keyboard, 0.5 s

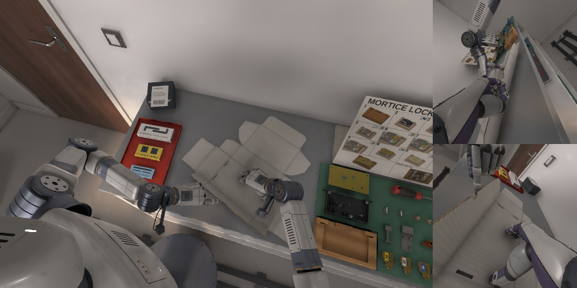R 108 931 254, 1 100 3, -73 -1 68, 96, tips 15 -9 123, 21 106 124, 1 111 125, -13 107 122, -28 104 102. L -90 900 211, 22 94 27, -98 22 3, 0, tips 32 -78 95, 27 -109 122, 5 -40 64, -10 -38 59, -22 -37 54. Base. Camera 946, -3 90 44, 100 4 0

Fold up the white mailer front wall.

R> x9 middle 2 -4 0 L> d36 r2 w45 k12 j9 index 1 -4 -2
